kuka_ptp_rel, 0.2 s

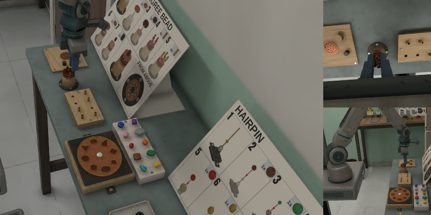R joints -25 31 6 115 -5 34 35, 458 224 77, 0 0 -100, -3 -100 0, 13. Torso joints 563. Base. Camera 105 -792 984, 41 59 -70, 88 -45 15

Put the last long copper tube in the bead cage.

PTP_REL {A1 2.32, A2 -2.50, A3 0.20, A4 2.27, A5 0.28, A6 0.25, A7 -2.27}
GRIP(15.1)
